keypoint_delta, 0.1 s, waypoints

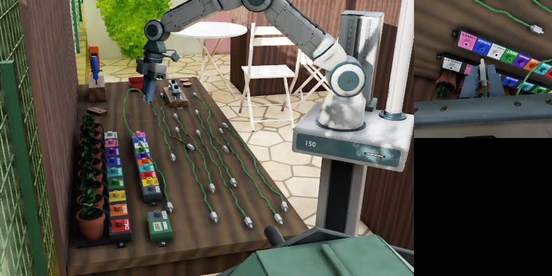R -206 518 1572, -19 97 -14, 64 1 -77, 15. Base. Camera 699, 0 39 92, 100 0 0

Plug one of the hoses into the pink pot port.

R452548468429463481398463497 B500500500
